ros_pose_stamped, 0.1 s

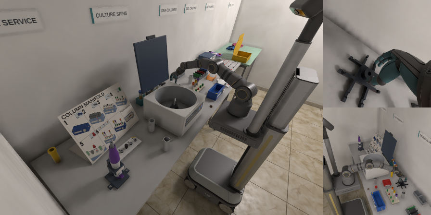R 686 -176 827, 0 0 -100, 96 -29 0, 46, tips 13 10 104, 18 69 105, 3 68 105. Base. Camera 23 1004 1517, 44 -67 -60, -81 -58 5
pose: {position: {x: 0.6864, y: -0.1762, z: 0.8274}, orientation: {x: -0.804, y: -0.595, z: 0.000, w: 0.003}}
gripper: {position: 0.0455}
thumb: {thumb_x: 0.0128, thumb_y: 0.0104, thumb_z: 0.1043}
index: {index_x: 0.0177, index_y: 0.0686, index_z: 0.1052}
middle: {middle_x: 0.0035, middle_y: 0.0684, middle_z: 0.1048}
base: {forward: 0.0000, left: 0.0000, turn_left: 0.000}

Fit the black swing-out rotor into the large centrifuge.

pose: {position: {x: 0.6860, y: -0.1761, z: 0.8240}, orientation: {x: -0.805, y: -0.594, z: 0.000, w: 0.003}}
gripper: {position: 0.0438}
thumb: {thumb_x: 0.0129, thumb_y: 0.0107, thumb_z: 0.1043}
index: {index_x: 0.0177, index_y: 0.0676, index_z: 0.1052}
middle: {middle_x: 0.0035, middle_y: 0.0674, middle_z: 0.1048}
base: {forward: 0.0000, left: 0.0001, turn_left: 0.000}
